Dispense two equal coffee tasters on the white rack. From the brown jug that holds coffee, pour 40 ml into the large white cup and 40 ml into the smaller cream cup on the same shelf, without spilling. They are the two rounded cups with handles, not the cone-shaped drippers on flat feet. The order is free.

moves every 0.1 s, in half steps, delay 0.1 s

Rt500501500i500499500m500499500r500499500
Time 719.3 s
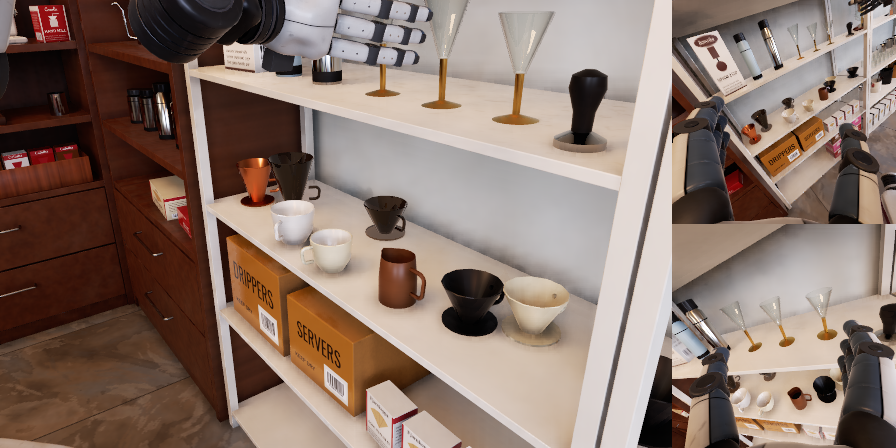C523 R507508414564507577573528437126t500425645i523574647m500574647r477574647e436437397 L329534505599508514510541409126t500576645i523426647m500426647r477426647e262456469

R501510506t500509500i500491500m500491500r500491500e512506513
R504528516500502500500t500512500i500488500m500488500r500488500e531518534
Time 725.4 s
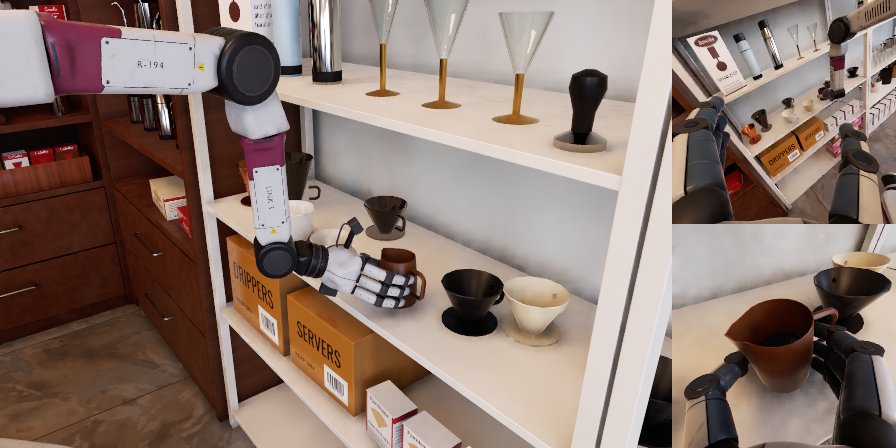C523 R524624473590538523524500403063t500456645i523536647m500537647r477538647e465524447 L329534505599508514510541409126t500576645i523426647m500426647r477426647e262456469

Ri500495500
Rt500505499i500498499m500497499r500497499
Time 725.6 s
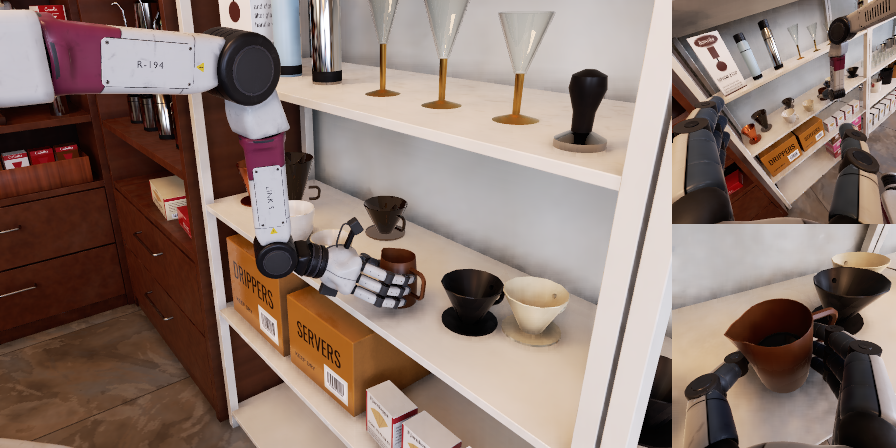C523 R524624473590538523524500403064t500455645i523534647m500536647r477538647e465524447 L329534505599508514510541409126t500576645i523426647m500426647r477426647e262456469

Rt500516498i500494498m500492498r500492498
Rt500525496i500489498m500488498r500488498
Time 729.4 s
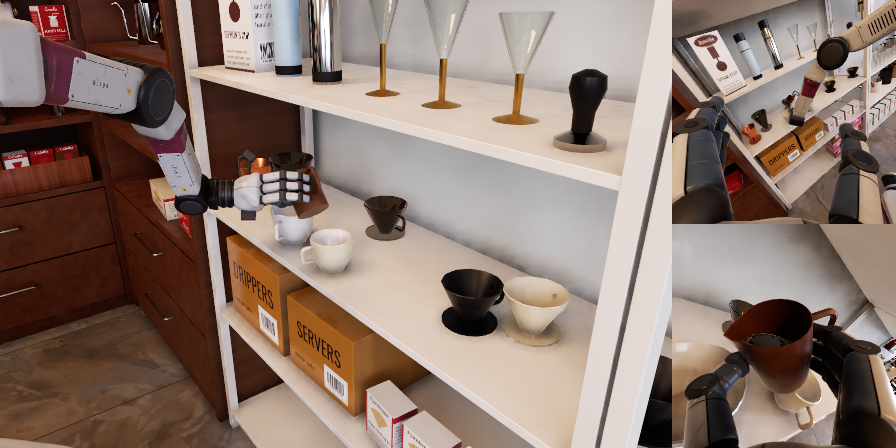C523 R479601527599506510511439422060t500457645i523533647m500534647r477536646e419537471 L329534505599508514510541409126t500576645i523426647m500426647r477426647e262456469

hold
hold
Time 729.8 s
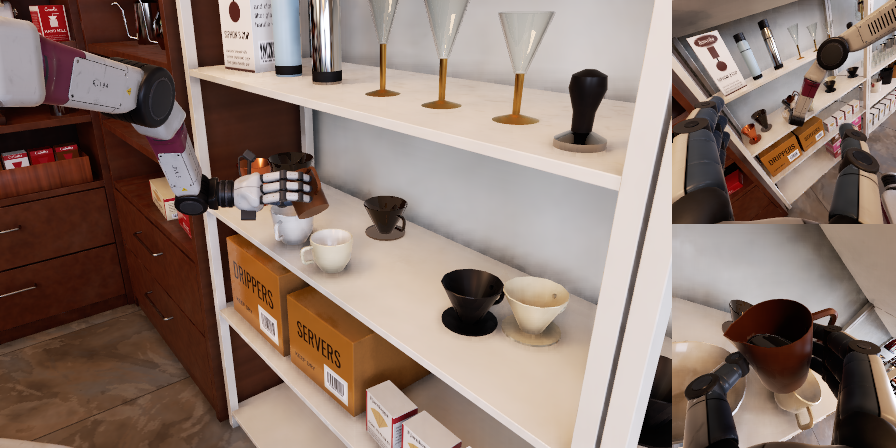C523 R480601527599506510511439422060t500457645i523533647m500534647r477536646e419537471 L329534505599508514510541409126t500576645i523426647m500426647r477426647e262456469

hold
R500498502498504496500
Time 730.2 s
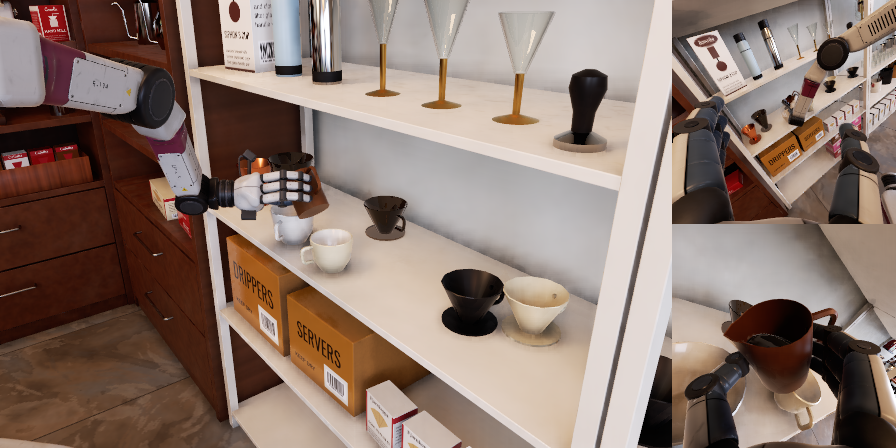C523 R480601527600504508509438422060t500457645i523533647m500534647r477536646e418540470 L329534505599508514510541409126t500576645i523426647m500426647r477426647e262456469

R500496500493502493500
R500494500489500491500
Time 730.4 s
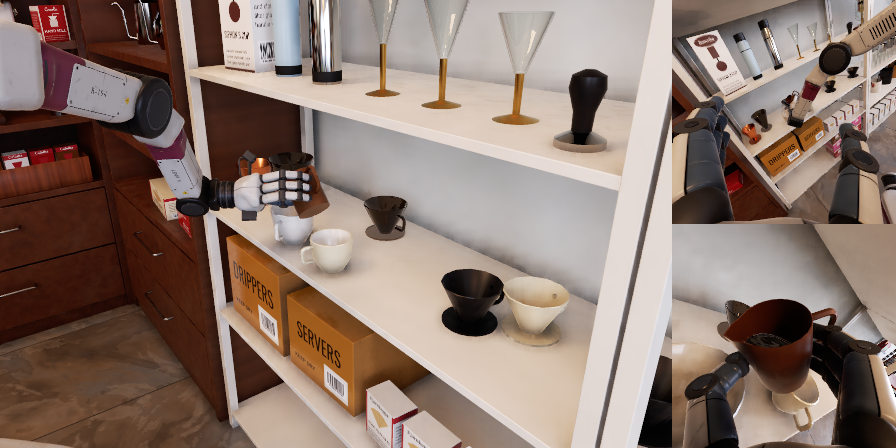C523 R480601527600503507507437423060t500457645i523533647m500534647r477536646e418541469 L329534505599508514510541409126t500576645i523426647m500426647r477426647e262456469

R500492500487500492500
R500490500487500492500
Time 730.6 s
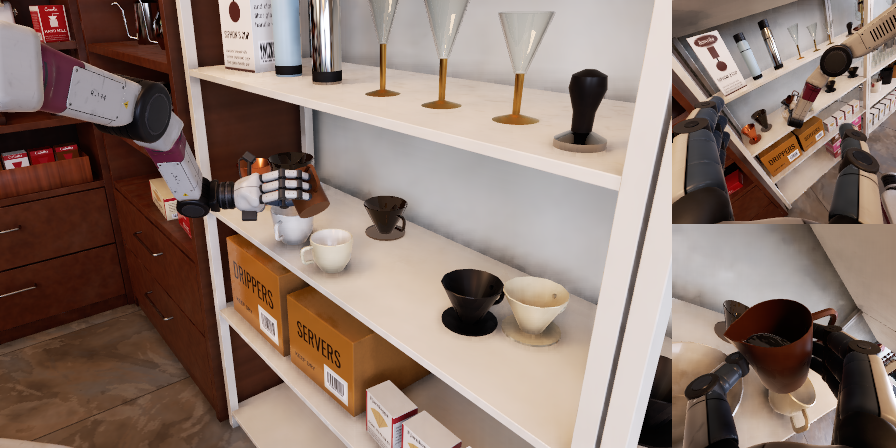C523 R480600527600499506504433426060t500457645i523533647m500534647r477536646e417543469 L329534505599508514510541409126t500576645i523426647m500426647r477426647e262456469

R500492500487500490500
R500492500487500490500
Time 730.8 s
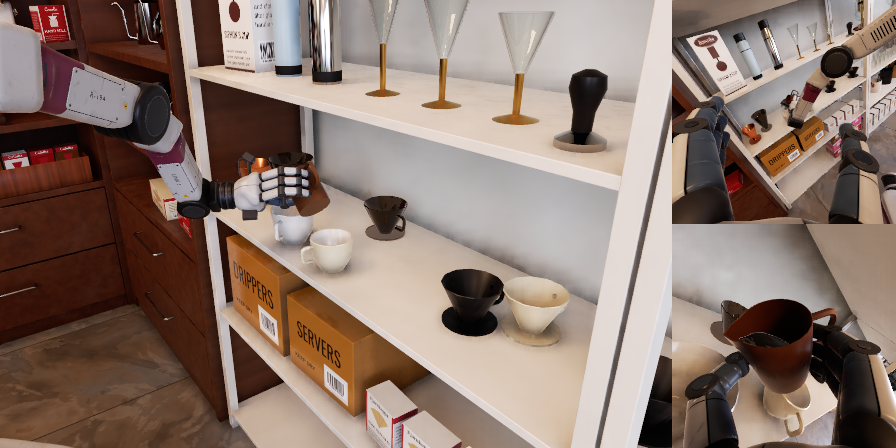C523 R480599527600497506503430429060t500457645i523533647m500534647r477536646e417544469 L329534505599508514510541409126t500576645i523426647m500426647r477426647e262456469

R498492500487500490500
R498492500489500491500
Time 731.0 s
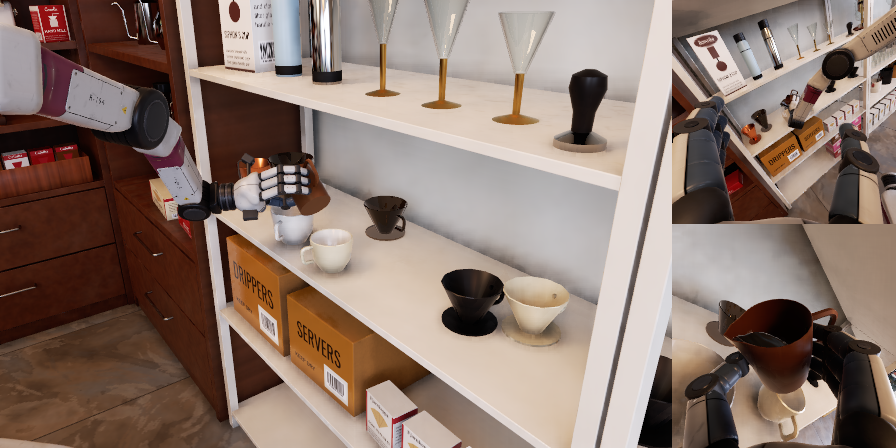C523 R480599527600494506500426432060t500457645i523533647m500534647r477536646e416545468 L329534505599508514510541409126t500576645i523426647m500426647r477426647e262456469

R498494500489500491500
R500494502491500493500
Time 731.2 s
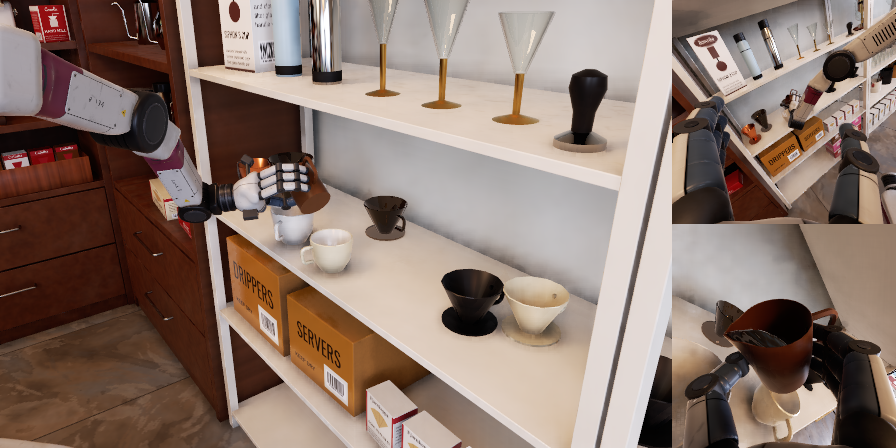C523 R480598527599491507497424436060t500457645i523533647m500534647r477536646e416547468 L329534505599508514510541409126t500576645i523426647m500426647r477426647e262456469

R500496500493500495500
R500496500496500497500
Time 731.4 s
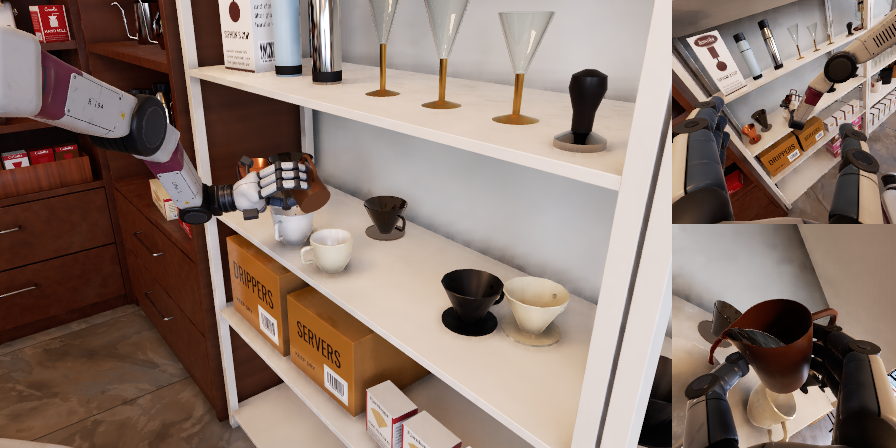C523 R480597528599488507495421438060t500457645i523533647m500534647r477536646e415548467 L329534505599508514510541409126t500576645i523426647m500426647r477426647e262456469

R500496500496500497500
hold
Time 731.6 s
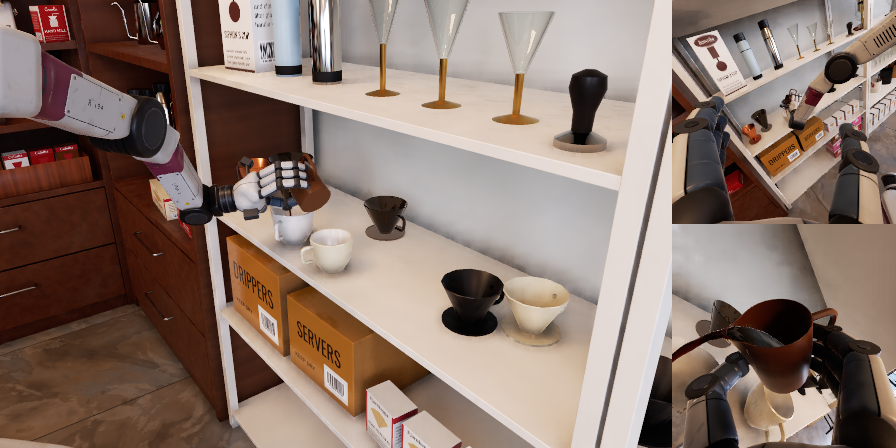C523 R480597528599487507494420440060t500457645i523533647m500534647r477536646e415549467 L329534505599508514510541409126t500576645i523426647m500426647r477426647e262456469

R500498500498500498500
hold
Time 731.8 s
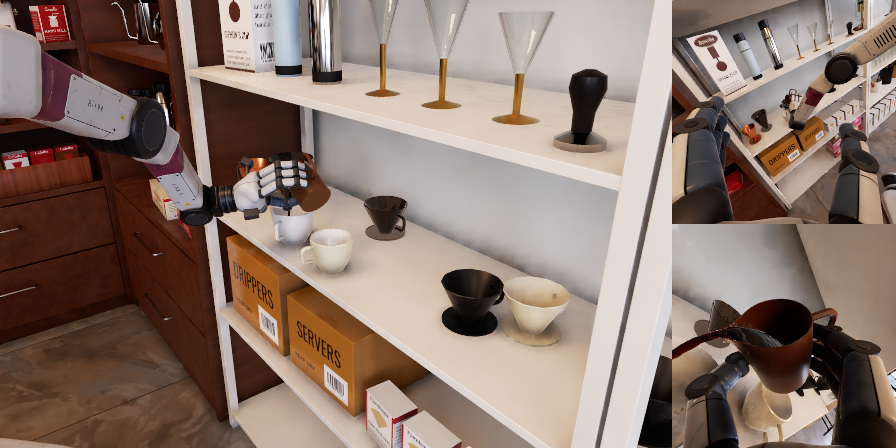C523 R480597528599486507493420441060t500457645i523533647m500534647r477536646e415549467 L329534505599508514510541409126t500576645i523426647m500426647r477426647e262456469

hold
R498498500498500498500
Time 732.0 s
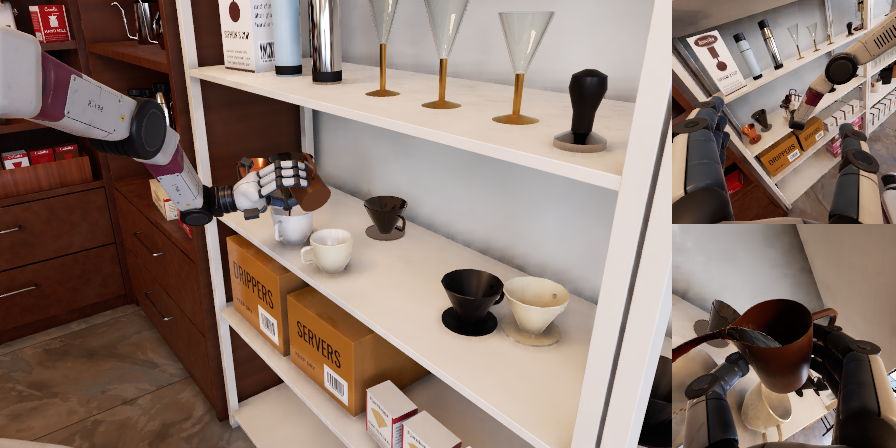C523 R480597528599486507493419441060t500457645i523533647m500534647r477536646e415549467 L329534505599508514510541409126t500576645i523426647m500426647r477426647e262456469

hold
R500498500
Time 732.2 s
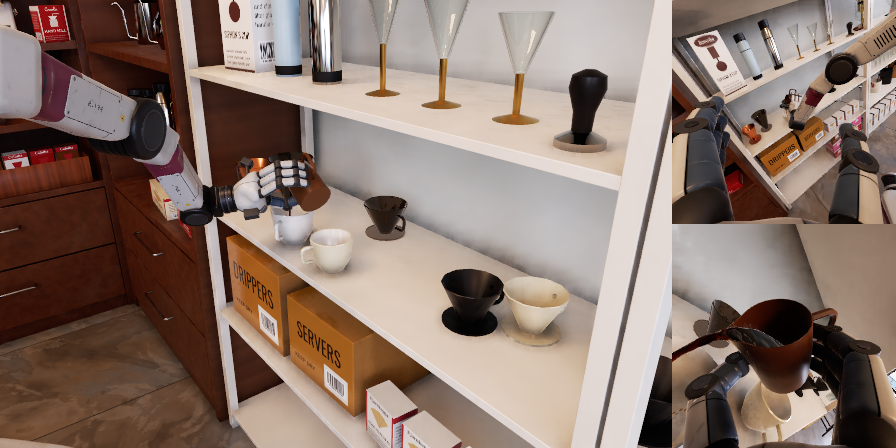C523 R479597528599486508493419442060t500457645i523533647m500534647r477536646e415550467 L329534505599508514510541409126t500576645i523426647m500426647r477426647e262456469

R500498500498500498500
hold
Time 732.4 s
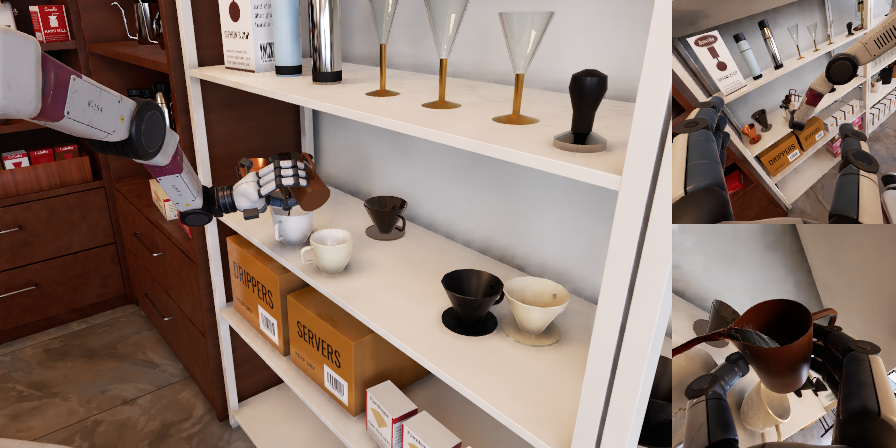C523 R479597528599486508493419442060t500457645i523533647m500534647r477536646e415550467 L329534505599508514510541409126t500576645i523426647m500426647r477426647e262456469

R500498500
R500498500500500498500
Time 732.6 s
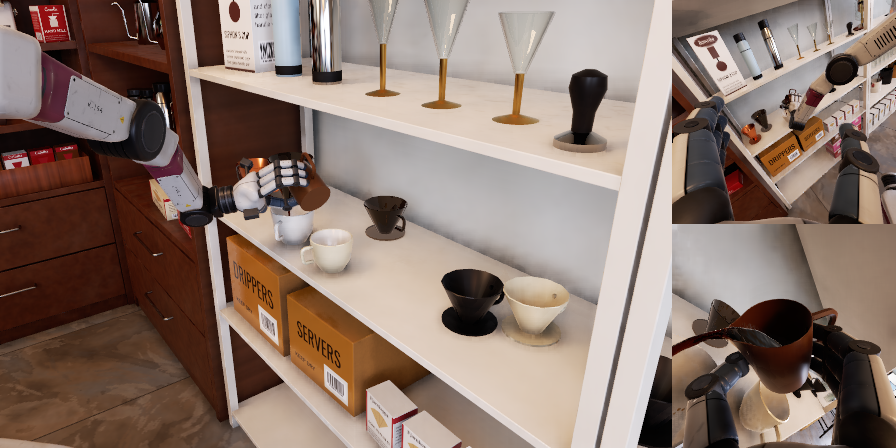C523 R479597528599485508492418443060t500457645i523533647m500534647r477536646e415550467 L329534505599508514510541409126t500576645i523426647m500426647r477426647e262456469

R500498500498500498500
hold
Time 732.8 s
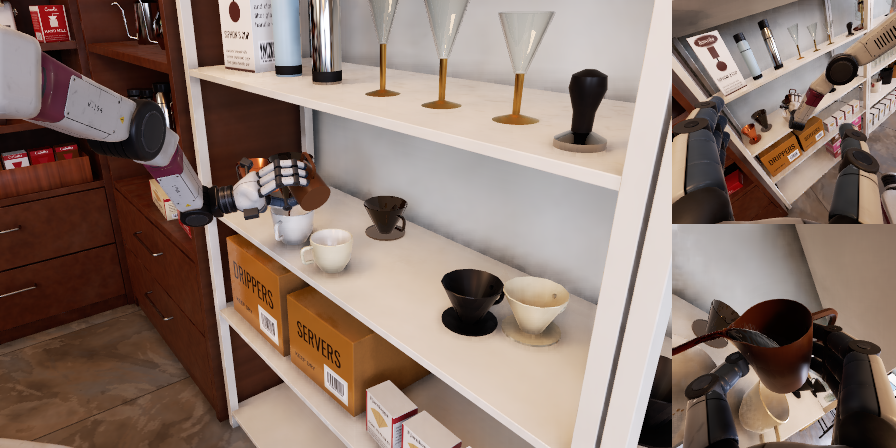C523 R480597528598484508491418443060t500457645i523533647m500534647r477536646e415550466 L329534505599508514510541409126t500576645i523426647m500426647r477426647e262456469

R500498500498500498500
R500498500
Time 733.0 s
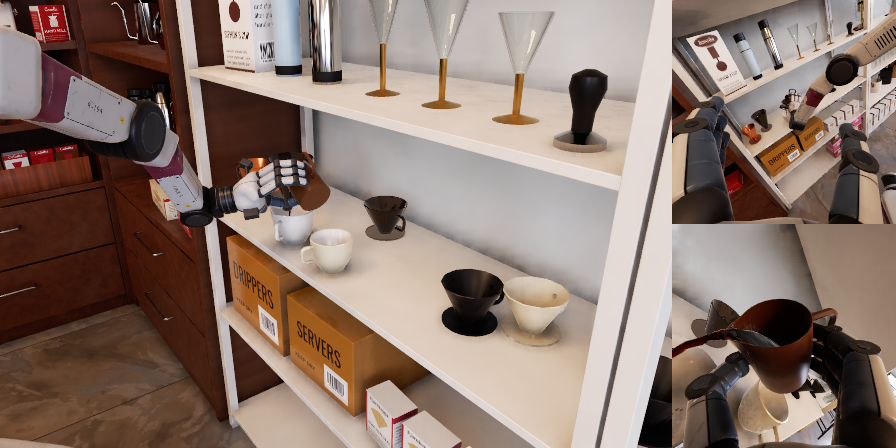C523 R479596528598484508491418444060t500457645i523533647m500534647r477536646e415550466 L329534505599508514510541409126t500576645i523426647m500426647r477426647e262456469

hold
R500498500498500498500
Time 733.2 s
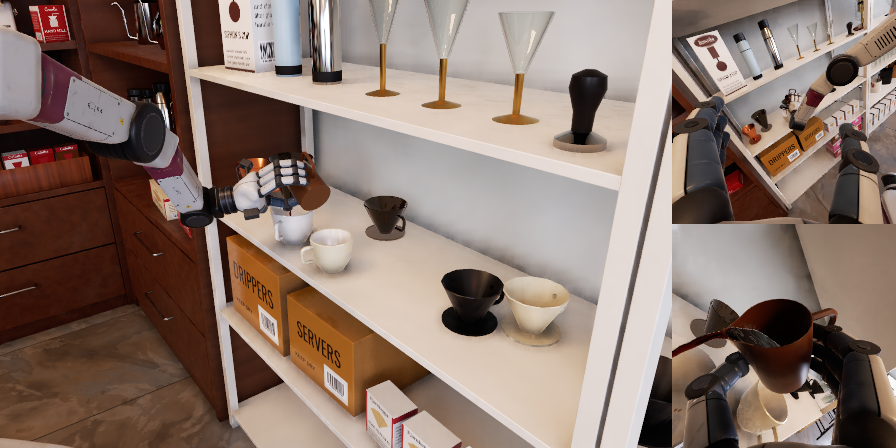C523 R480596528598484508491417444060t500457645i523533647m500534647r477536646e415551466 L329534505599508514510541409126t500576645i523426647m500426647r477426647e262456469

hold
hold
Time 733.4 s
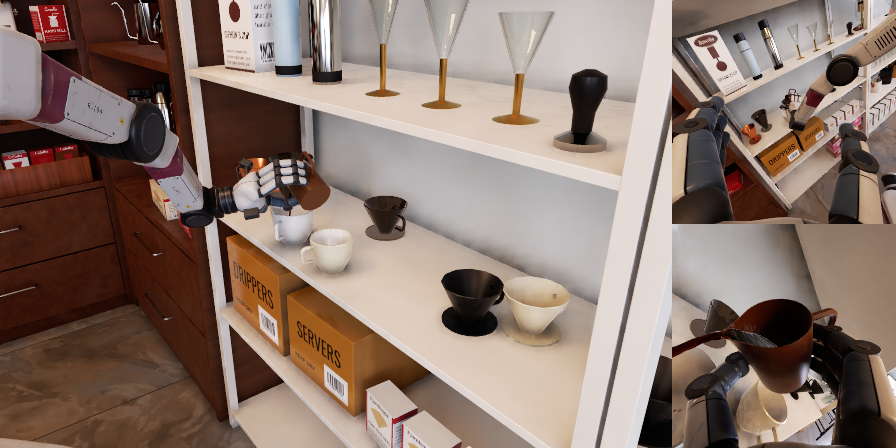C523 R480596528598483508490417445060t500457645i523533647m500534647r477536646e415551466 L329534505599508514510541409126t500576645i523426647m500426647r477426647e262456469

hold
hold
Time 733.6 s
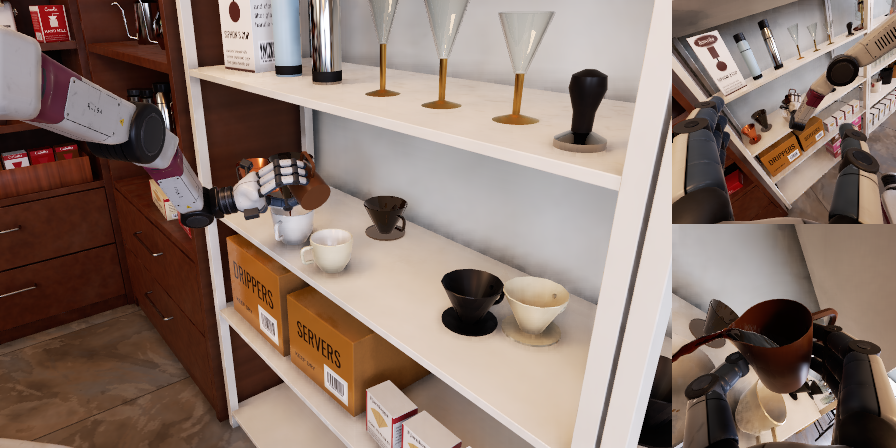C523 R480596528598483508490417445060t500457645i523533647m500534647r477536646e415551466 L329534505599508514510541409126t500576645i523426647m500426647r477426647e262456469

R500500500504500503500
R500504500511500507500
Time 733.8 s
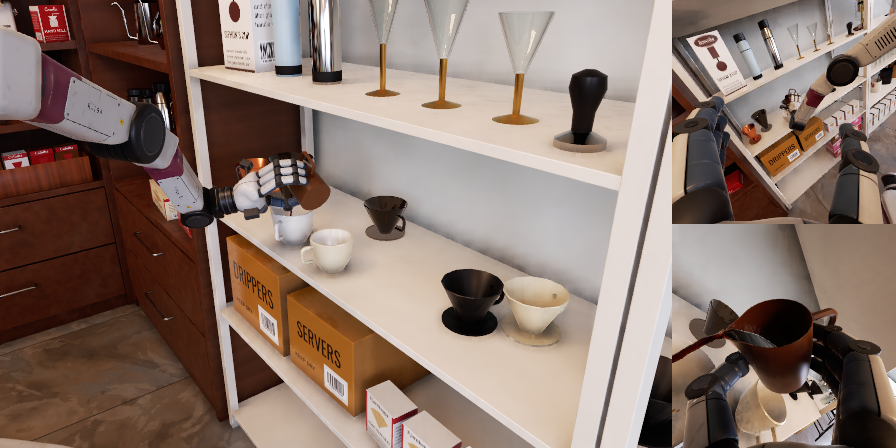C523 R479596528598483508490417445060t500457645i523533647m500534647r477536646e415550466 L329534505599508514510541409126t500576645i523426647m500426647r477426647e262456469

R502506498515500510500
R503508496520500514500
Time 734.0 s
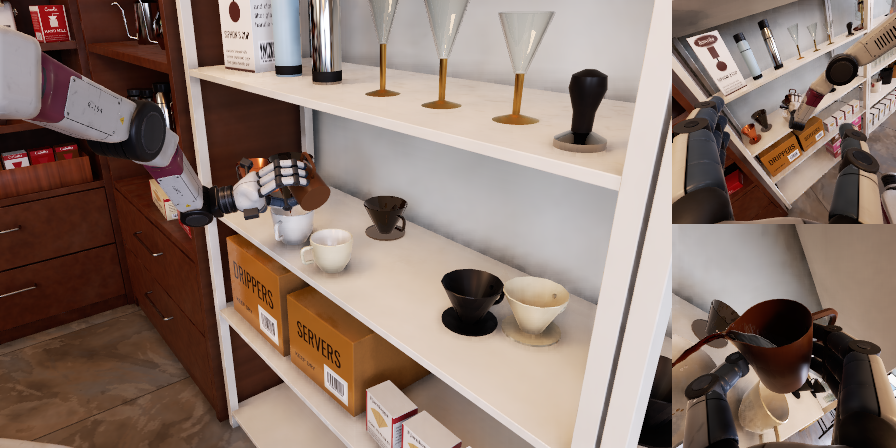C523 R480597528599486507493419441060t500457645i523533647m500534647r477536646e415549467 L329534505599508514510541409126t500576645i523426647m500426647r477426647e262456469

R503506496520500516500
R501508496516500512500
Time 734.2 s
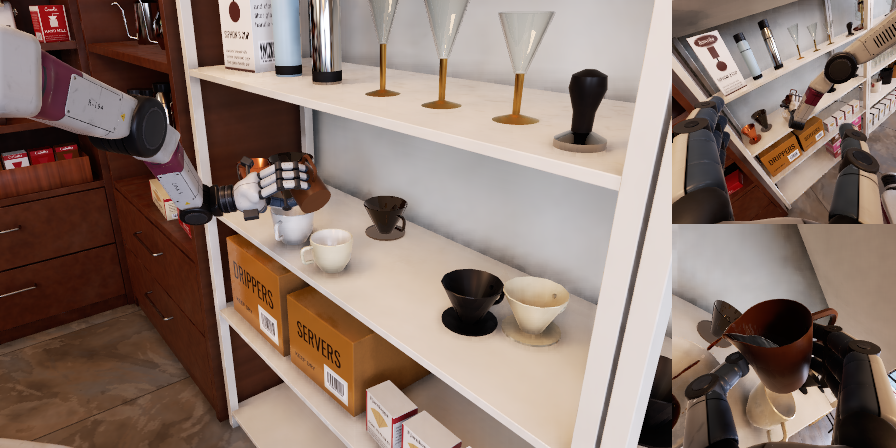C523 R480598527599489507496423437060t500457645i523533647m500534647r477536646e416548467 L329534505599508514510541409126t500576645i523426647m500426647r477426647e262456469

R503504496511500509500
R503504496507500505500
